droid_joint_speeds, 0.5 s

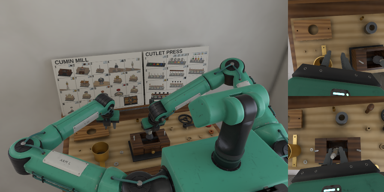R joints 113 6 -114 106 -100 65 98, 545 71 142, 42 4 -91, 10 -99 0, 22. L joints 95 57 -93 111 -99 75 38, 608 269 163, 32 -10 -94, -29 -96 0, 34. Torso joints 640. Camera -290 343 932, 80 -23 -55, -27 -96 0

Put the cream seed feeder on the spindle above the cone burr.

[0.00, 0.00, 0.00, 0.00, 0.00, 0.00, 0.00, 0.69, 0.00, 0.00, 0.00, 0.00, 0.00, 0.00, 0.00, 0.69, 0.000]
